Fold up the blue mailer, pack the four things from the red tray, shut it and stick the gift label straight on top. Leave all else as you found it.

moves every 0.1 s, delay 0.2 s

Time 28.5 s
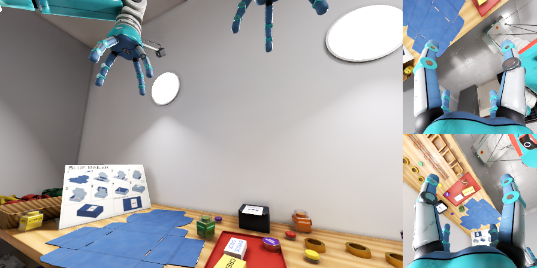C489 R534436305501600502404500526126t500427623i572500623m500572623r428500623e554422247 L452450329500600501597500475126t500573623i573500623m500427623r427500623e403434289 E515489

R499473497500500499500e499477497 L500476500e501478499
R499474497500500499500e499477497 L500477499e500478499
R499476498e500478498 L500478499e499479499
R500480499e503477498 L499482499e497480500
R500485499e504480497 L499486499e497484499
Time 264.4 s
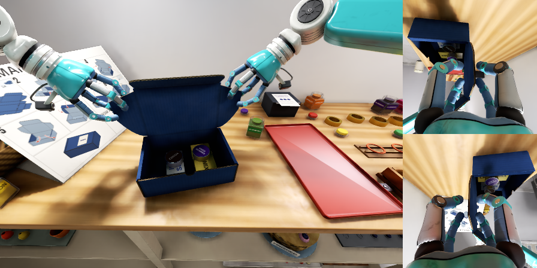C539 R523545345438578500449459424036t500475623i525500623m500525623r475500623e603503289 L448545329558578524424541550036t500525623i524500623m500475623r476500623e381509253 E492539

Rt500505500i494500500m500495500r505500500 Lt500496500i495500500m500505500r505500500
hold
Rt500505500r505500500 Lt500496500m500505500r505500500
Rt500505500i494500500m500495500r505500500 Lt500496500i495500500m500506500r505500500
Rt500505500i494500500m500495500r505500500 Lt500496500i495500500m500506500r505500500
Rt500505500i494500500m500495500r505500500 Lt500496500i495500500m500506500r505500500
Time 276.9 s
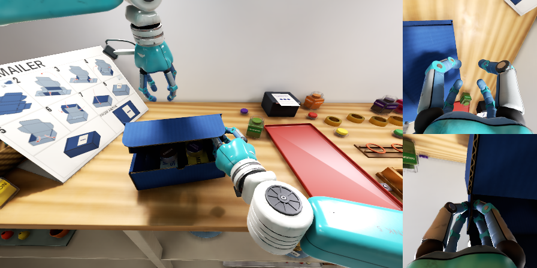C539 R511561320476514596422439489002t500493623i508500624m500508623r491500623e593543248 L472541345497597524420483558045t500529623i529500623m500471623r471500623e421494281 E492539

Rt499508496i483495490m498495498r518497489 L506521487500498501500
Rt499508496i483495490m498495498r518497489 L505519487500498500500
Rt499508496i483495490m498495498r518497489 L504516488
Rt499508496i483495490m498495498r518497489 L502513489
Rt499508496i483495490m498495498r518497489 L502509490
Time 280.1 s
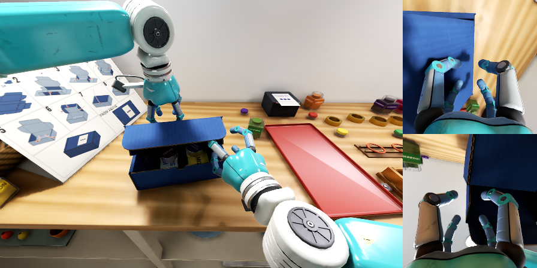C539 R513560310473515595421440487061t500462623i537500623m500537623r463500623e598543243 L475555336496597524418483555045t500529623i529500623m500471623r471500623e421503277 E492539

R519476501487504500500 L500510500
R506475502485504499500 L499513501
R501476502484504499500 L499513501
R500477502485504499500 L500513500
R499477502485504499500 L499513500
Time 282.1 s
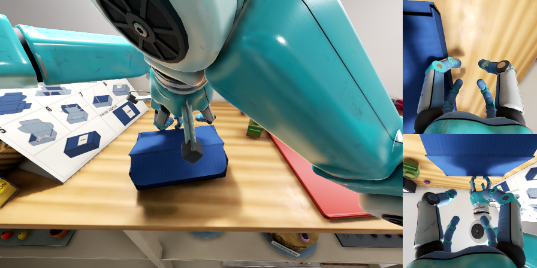C539 R489533311488570571421450536064t500461623i539500623m500539623r461500623e557534270 L472570351495596527418481555045t500529623i530500624m500471624r471500623e435503278 E492539

Lm500499500
R501500497
R503506489501500500500e507504497 Lm500499500
R505514480502500500500 Li501500499m500498499
R508523470503500501500
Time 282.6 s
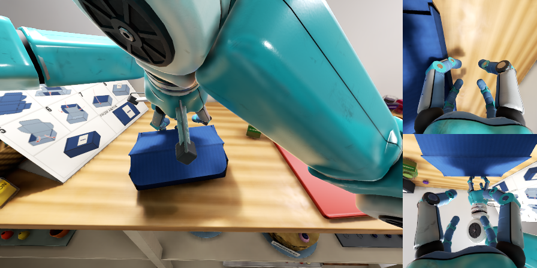C539 R489534310487569571421449536064t500461623i539500623m500539623r461500623e557534269 L472570351495596527419481555044t500529623i529500623m500472623r471500623e435503278 E492539

R510529463504500501500
R509534465504500501500 Li502500500
R507536472 Li502500501m500497501
R504536483501500500500
R502534493e512504491 Li503500501m500496501
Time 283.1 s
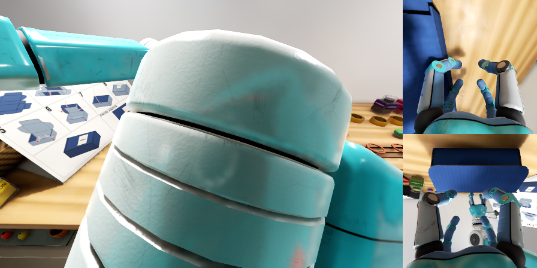C539 R493549294486565575422446532064t500461623i539500623m500539623r461500623e565541260 L472570351495596527418481555044t500529623i528500622m500472622r471500623e435503278 E492539

R500527504
R498519512 L500500498
R497510516 Lm500496501
R497502517
R497492512 Li503500501m500496501
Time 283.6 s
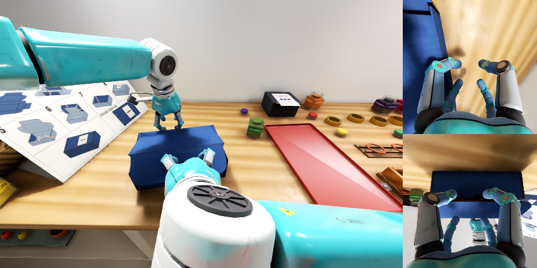C539 R493564295487564575422446532064t500461623i539500623m500539623r461500623e571544255 L472570351495596527418481555044t500529623i529500623m500472623r471500623e435503278 E492539

R498484508
R499480507 Lm500496501
R499479506
R499479505
R499480504 Lm500496501
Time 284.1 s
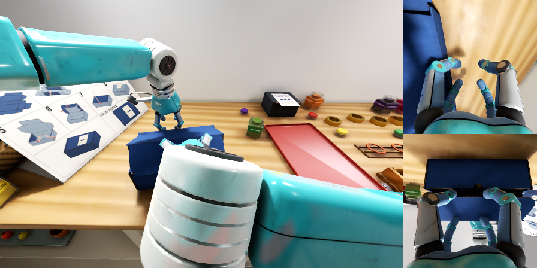C539 R492558300486564575422446532065t500460623i540500623m500539623r461500623e569542259 L472570351495596527418481554045t500529623i529500623m500471623r471500623e435503278 E492539

R499481503e495495510
R499482501
R502485491
R503487482
R503483484
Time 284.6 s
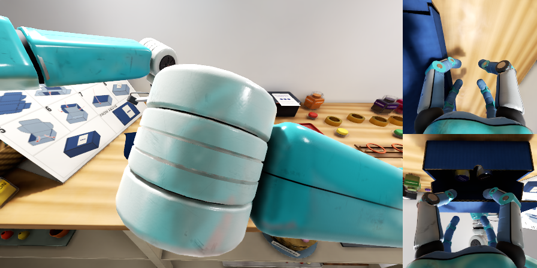C539 R491549302486565575422446532065t500461623i540500623m500539623r461500623e567540263 L472570351495596527418481555045t500529623i529500623m500471623r471500623e435503278 E492539

R501477493
R498477507499500500500 Li502500500m500497500
R496482518497500499500
R496492522495500499500
R496499520495500499500
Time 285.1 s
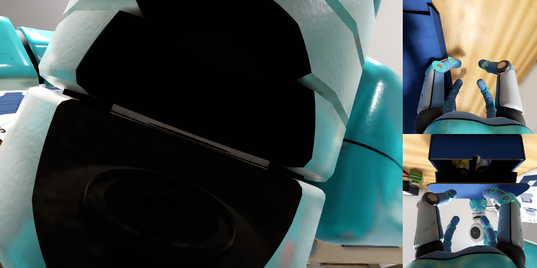C539 R492539300486566574422447533065t500461623i540500623m500539623r461500623e563539264 L472570351495596527418481555046t500529623i530500623m500470623r471500623e435503278 E492539

R498501512
hold
hold
hold
hold
R499505504 L501499497
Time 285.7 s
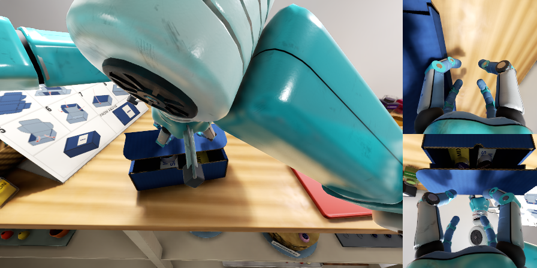C539 R491539307487570571421450536065t500461623i540500623m500539623r461500623e560537267 L472570351495596527418481555046t500529623i530500623m500471623r471500623e435503278 E492539

R498511507 L501499496i501500500
R499515505
R500516502501500501500 L501499497m500498500
R500517503503500501500
R499516505504500501500
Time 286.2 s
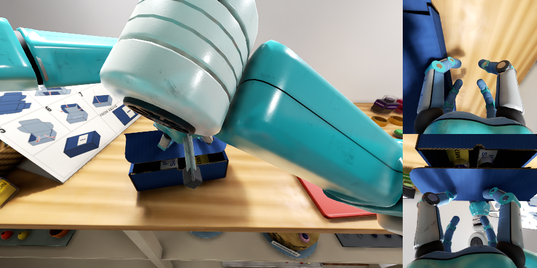C539 R490544309487569571421449536065t500461623i539500623m500539623r461500623e562537266 L472570351495596527418481554046t500529623i529500623m500471623r471500623e435504278 E492539

R499513506507500501500
R500510507510500501500e509500500 Lm500497501
R500510505513501502500e510501499
R501510503514501502500
R501513499512501502500
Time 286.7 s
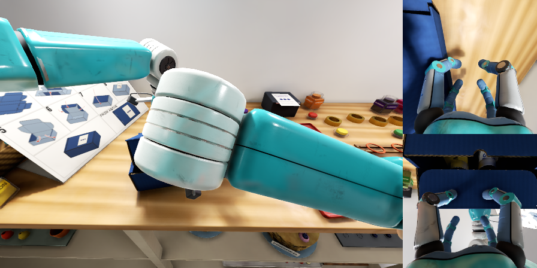C539 R489551311485560578423444529065t500461623i539500622m500539623r461500623e566539265 L472570351495596527418480554045t500529623i529500623m500471623r471500623e435504278 E492539

R502515496509501501500
R502515494506500501500i500500501
R502513494
R501508496502501500500i500500501
R500503499
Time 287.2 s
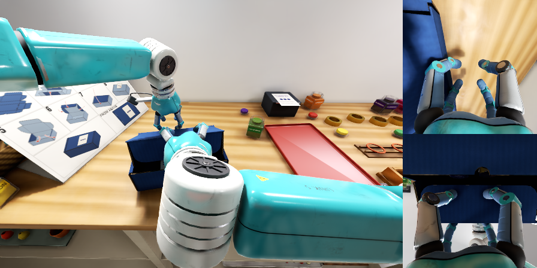C539 R490559309484546587425437519065t500461623i540500623m500540623r460500623e570541261 L472570351495596527418481555045t500529623i529500623m500471623r471500623e435504278 E492539

Rm500499500
R500499501500500500500r501500500
hold
R500499500t500504500i495500500r500500501
R501501499t500512500i488500500m500499500r500500501
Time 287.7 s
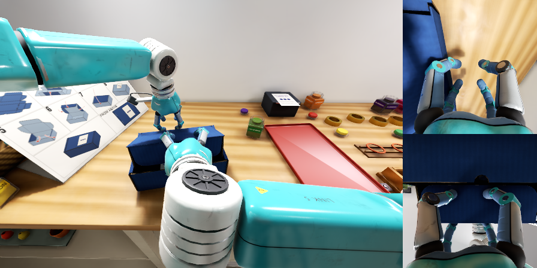C539 R490560309484545588425437519065t500461623i540500623m500540623r460500623e571542260 L472570351495596527418481554045t500529623i529500623m500471623r471500623e434504278 E492539

R501502498m500500501r499500500
R501502498t500502499i495500499m500495499r506500499
R501502499t500508496i485500494m500479495r521500494
R501502499t500516492i473500487m500465487r534500487
R501501499t500521490i467500483m500462483r537500483 Li502500501
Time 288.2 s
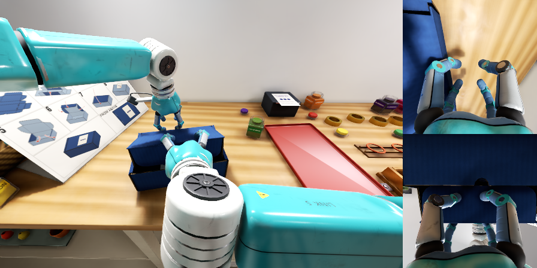C539 R490561308484545588425437519057t500469623i533500624m500540623r460500623e571542259 L472570351495596527418481555045t500529623i529500623m500471623r471500623e435504278 E492539

R500501499t500514493i474500487m500472487r527500487
R501501498499500500500t500511496i480500491m500479490r520500491 L501498498
R502500495493500499500t500504500i487500495m500487495r512500496 L500490499i502500500
R504498491488500498500t500499502i492500498m500493498r506500499 L501480498
R510492483491500498500t500494504i499500501m500500501r500500501 L502476492i500500499m500499500
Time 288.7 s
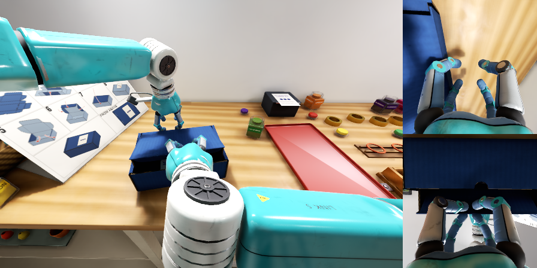C539 R490563307484547587424438520014t500488615i515500617m500515617r485500616e571542258 L473570350495596526418481555046t500529623i530500624m500471623r471500623e435504278 E492539

R516487478497499497500t500491504i503500502m500505502r495500502e512501497 L503479483i499500500m500502500
R521486484502496493500t500487506i516500507m500516507r484500507 L504484475499499500500
R522488494503493489500i514500506m500513506r486500506 L504488472i499500500m500502499
R514493499502495492500r491500504 L503494481499500500500
Rm500503501
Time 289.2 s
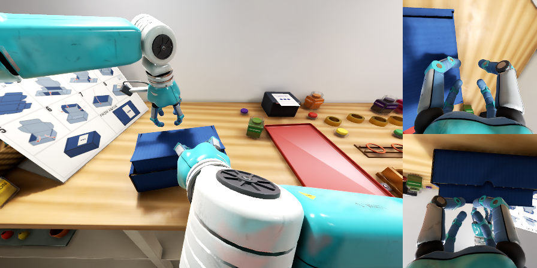C539 R498558300485556582418447521030t500478621i520500621m500521621r479500621e576542258 L474560343495596526418481554046t500529623i530500623m500470624r471500623e426503278 E492539

hold
R500499499 L500498499
R506498501501497496500 L502496490
R513496504503494490500 L505492478
R518494506504492487500 L506491472499500500500
R519494506504491486500 L505492471
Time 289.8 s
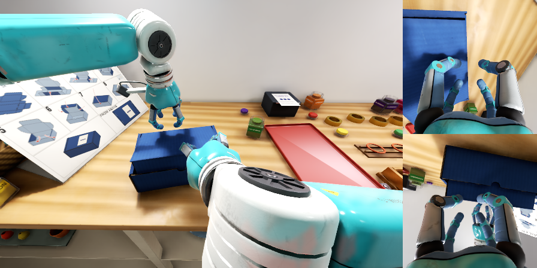C539 R501557300485556582414453517039t500474623i526500623m500526623r474500623e580541260 L475559338495597525418482554045t500529623i530500623m500471623r471500623e422505277 E492539

R520495506504490486500 L505498473
R520495506504490486500 L504505477499500500500
R519494506504491486500 L503510482
R519494506504491486500 L502513487
R520495506503491485500e520481514 L502514491
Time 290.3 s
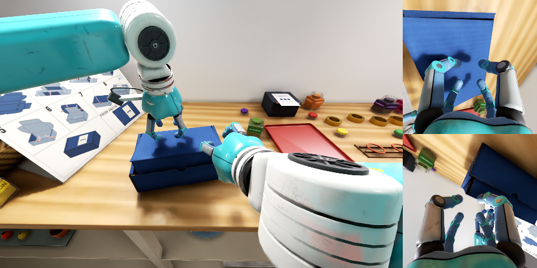C539 R512555304485553583403476498039t500474623i526500623m500526623r474500623e591534267 L478558324495597524418482555045t500529623i530500623m500471623r471500623e418509274 E492539

R522494508504492485500e520479514 L502515494
R524494509504492486500 L501515495m500499501
R525495510504492486500 L501513496m500498501
R528495512504492485500 L501510497i503500501
R532496516503492484500 L500508498
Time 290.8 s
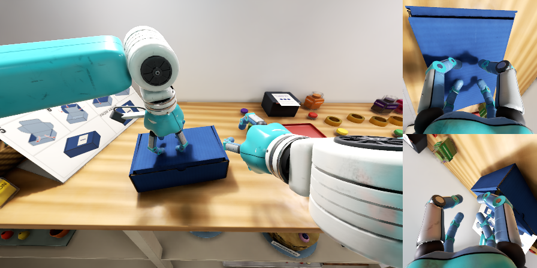C539 R523552308485551585402504481039t500474623i526500623m500526623r474500623e603524273 L478565319495597524418482555044t500529623i527500622m500472622r471500623e417513271 E492539

R536497520503494486500 L500506499m500497502
R540499524504496488500e530467500 Li504500502m500496502
R542500526503498489500
R542499527503499490500 Li505500502m500494502
R541499527503499491500
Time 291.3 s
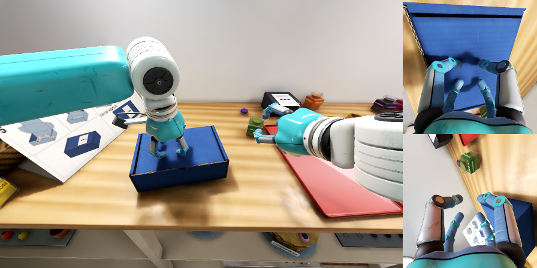C539 R541551318488549587410531470039t500474623i526500623m500526623r474500623e618508276 L478568319495597524418483555043t500529623i527500622m500473622r471500623e418514271 E492539

R542500528503500491500 Li506500503
R542500528503500491500 Lm500493503
R541500527503499491500e513477494 Li507500503m500492503
R541500527503499491500
R541500528503500491500 Lm500491503
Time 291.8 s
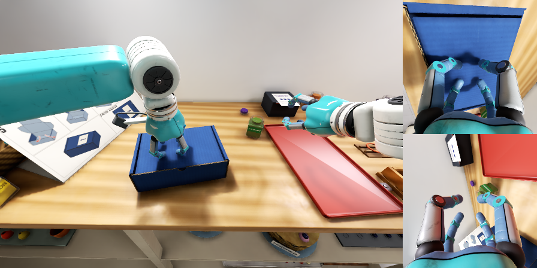C539 R564552333495545589418549471039t500474623i526500623m500526623r474500623e630494271 L478567319495597524418483555043t500529623i527500622m500473622r471500623e418514271 E492539

R537503531503500492500 Li508500503
R532505535504499493500 Li509500503m500490503
R523509539506500495500 Li509500502m500489502
R512513541507500497500 Li510500502
R504514535506500499500 Lm500488502
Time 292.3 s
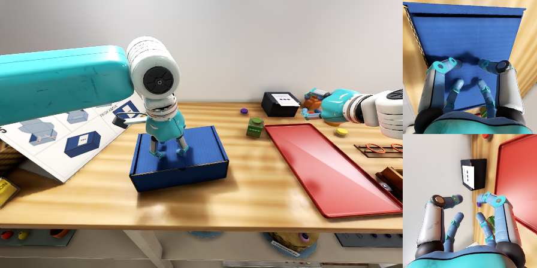C539 R585554350501540592427563473039t500474623i526500623m500526623r474500623e633488270 L478568319495597524418483555043t500529623i527500623m500473623r471500623e418514271 E492539

R502510526504500500500
R501505514502500500500e490507509 Li511500503m500488503
R500501505 Lm500488503
Lm500487503
Li512500503
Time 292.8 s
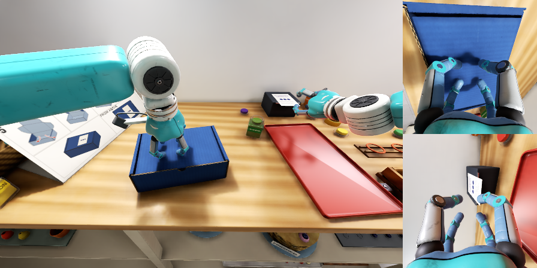C539 R589560366501531595429567479039t500474623i526500623m500526623r474500623e626496275 L479568319495597524418483555043t500529623i528500622m500473622r471500623e418514271 E492539

Rt500501500i498500500m500498500r502500500 Lm500487503
R500506503502500500500t500502500i497500499m500497499r503500499 Lm500486503
R500516509505500500500t500509497i486500495m500486495r514500495 Li512500503
R500522514507500500500t500504500i496500500m500496500r504500500 Li513500503
R500522516507500500500t500507497i490500496m500490496r510500496 Lm500486503
R499516517505500500500t500497501i504500502m500504502r496500502 Lm500486503
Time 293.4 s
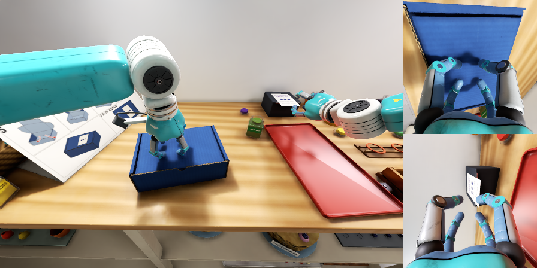C539 R589563368501528596429568481033t500476623i523500622m500523622r477500622e623500276 L479567319496597524418483555044t500529623i528500623m500472623r471500623e418514271 E492539

R499507518t500498502 Li513500503
R500501518t500497502i505500503m500505503r495500503 Lm500485503
R500499516 Li514500503
R500499511
hold
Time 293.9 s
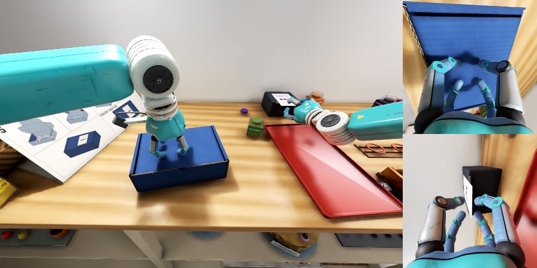C539 R589570378501521598429569486030t500478623i521500623m500521623r479500623e613509279 L479567319496597524418483555045t500529623i528500623m500472623r471500623e418514271 E492539

hold
Rt500501500i498500500m500498500r502500500 Li514500503
Rt500505500i494500500m500494500r506500500
hold
Rt500505500i494500500m500494500r506500500 Li515500503
Rt500505500i494500499m500494499r506500499
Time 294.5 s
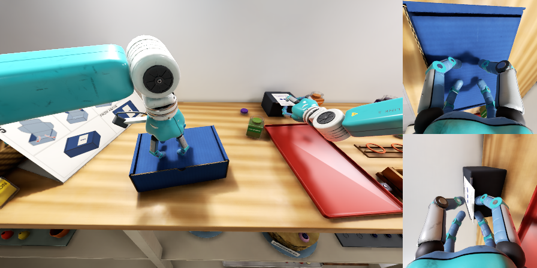C539 R589570381501521598429569486028t500479623i520500623m500520624r480500624e611510280 L479567319496597524418483555045t500529623i529500623m500471623r471500623e418514271 E492539

Rt500505500i494500499m500494499r506500499
Rt500505500i494500500m500494500r506500500 Lm500485502
Rt500505500i495500500m500495500r505500500
Rt500505500i495500500m500495500r505500500 Li515500502
Rt500505500i494500500m500494500r506500500
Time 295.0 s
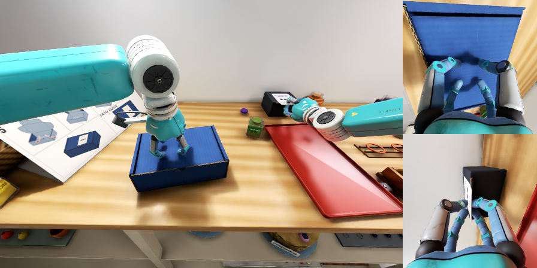C539 R589570380501521598429569486011t500487623i512500623m500512623r488500623e611510280 L479567319496597524418483555046t500529623i529500623m500471623r471500623e418514271 E492539

Rt500505500i495500500m500495500r505500500 Lm500487502
Rt500501499i497500498m500497498r502500498
Rt500505496i491500494m500491494r509500494 Lm500488502
Rt500509494i485500490m500485490r515500490
Rt500511493i483500489m500483489r517500489
